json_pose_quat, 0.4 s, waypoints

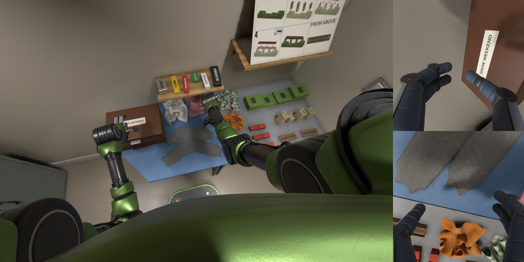R 490 -216 97, -1 0 -100, 94 34 0, 112, tips 0 -65 146, 12 64 147, -12 64 147. L 557 256 287, 85 0 -52, -52 0 -85, 22, tips 0 20 145, 12 -19 147, -12 -19 147. Base. Camera 92 -14 1027, 40 -10 -91, -24 -97 0
{"right": {"position": [0.490, -0.216, 0.097], "rotation": [0.003, -0.576, -0.817, 0.001], "gripper": 0.112, "thumb": [0.000, -0.065, 0.146], "index": [0.012, 0.064, 0.147], "middle": [-0.012, 0.064, 0.147]}, "left": {"position": [0.557, 0.256, 0.287], "rotation": [0.345, -0.615, 0.619, -0.346], "gripper": 0.022, "thumb": [0.000, 0.020, 0.145], "index": [0.012, -0.019, 0.147], "middle": [-0.012, -0.019, 0.147]}, "base": [0.000, 0.000, 0.000]}

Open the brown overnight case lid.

{"right": {"position": [0.489, -0.209, 0.090], "rotation": [0.001, -0.493, -0.870, 0.000], "gripper": 0.099, "thumb": [0.000, -0.057, 0.146], "index": [0.012, 0.058, 0.147], "middle": [-0.012, 0.058, 0.147]}, "left": {"position": [0.515, 0.257, 0.261], "rotation": [0.372, -0.598, 0.602, -0.376], "gripper": 0.026, "thumb": [0.000, 0.022, 0.145], "index": [0.012, -0.021, 0.147], "middle": [-0.012, -0.021, 0.147]}}
